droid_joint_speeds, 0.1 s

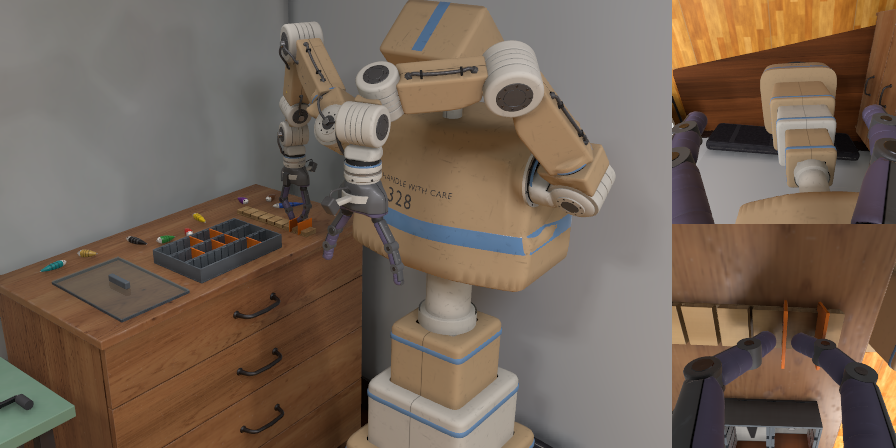R joints 33 135 -133 111 2 15 -29, -141 -587 41, 0 0 -100, -2 100 0, 12, tips 0 -15 146, 0 14 146. L joints 143 -6 -126 77 -63 59 -100, 401 81 294, 0 0 -100, 0 -100 0, 126, tips 0 75 146, 0 -74 147. Torso joints 460. Base. Camera 1336 832 856, -70 -60 -38, -65 76 0

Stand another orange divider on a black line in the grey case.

[0.00, 0.00, 0.00, 0.00, 0.00, 0.00, 0.00, 0.91, 0.000, 0.026, 0.000, 0.000, -0.021, -0.001, 0.00, 0.00, 0.00, 0.00, 0.00, 0.00, 0.00, 0.00, 0.000, 0.000, 0.000, 0.000, 0.000, 0.000, 0.000, 0.000, 0.000, 0.00]
